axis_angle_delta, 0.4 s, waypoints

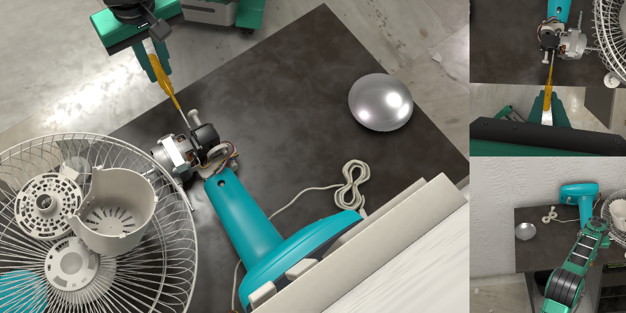R 971 155 86, 5 9 -100, 62 -78 -4, 17. Camera 1404 372 901, -34 -6 -94, -17 98 0

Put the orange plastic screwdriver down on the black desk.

position: -0.1 0.4 0.0; rotation: -0.75 -0.64 0.16 32.1; gripper: 0.0
